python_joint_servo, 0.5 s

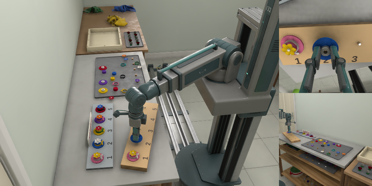R joints -26 83 30 32 0 -83 43, 515 226 76, 0 0 -100, -30 -95 0, 22. Torso joints 656. Base. Camera 602 1054 944, -10 -80 -59, -99 13 0
arm.servo_j([-0.451, 1.452, 0.030, 0.032, 0.001, -1.454, 0.755])
arm.gripper.move(0.022)
torso.move(0.656)
base.move(0.000, 0.000, 0.000)

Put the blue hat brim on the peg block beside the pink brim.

arm.servo_j([-0.453, 1.405, 0.032, 0.033, 0.003, -1.406, 0.756])
arm.gripper.move(0.000)
